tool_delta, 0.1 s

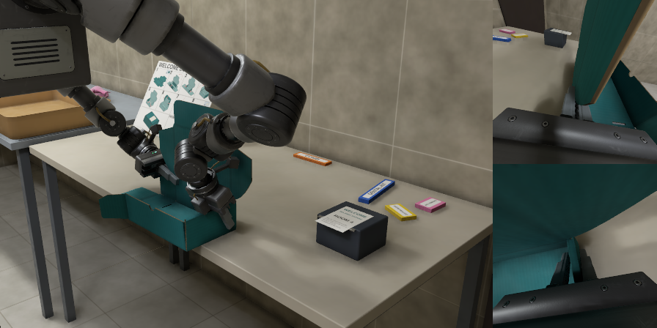R -53 543 1113, 32 88 36, 71 2 -70, 20. L -189 501 1284, 68 30 -67, -71 5 -70, 3. Base. Camera 1353, 0 34 94, 100 0 0

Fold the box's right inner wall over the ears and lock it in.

R497502507498502499490 L498499501499500501498 B500500500
